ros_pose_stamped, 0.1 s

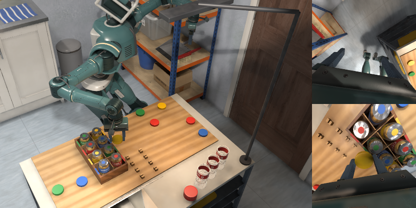R 213 -586 144, 1 0 -100, -95 -30 -1, 51. L 461 264 252, 0 0 -100, 0 -100 0, 110. Base. Camera 558 -1564 1292, -12 74 -67, 98 20 4
right_pose: {position: {x: 0.2128, y: -0.5859, z: 0.1436}, orientation: {x: -0.806, y: 0.592, z: -0.005, w: 0.005}}
right_gripper: {position: 0.0506}
left_pose: {position: {x: 0.4609, y: 0.2641, z: 0.2524}, orientation: {x: 1.000, y: 0.001, z: 0.000, w: 0.001}}
left_gripper: {position: 0.1100}
base: {forward: 0.0000, left: 0.0000, turn_left: 0.000}

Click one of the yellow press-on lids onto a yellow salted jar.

right_pose: {position: {x: 0.1759, y: -0.6294, z: 0.1585}, orientation: {x: -0.798, y: 0.603, z: -0.003, w: 0.001}}
right_gripper: {position: 0.0405}
left_pose: {position: {x: 0.4610, y: 0.2641, z: 0.2524}, orientation: {x: 1.000, y: 0.001, z: 0.000, w: 0.000}}
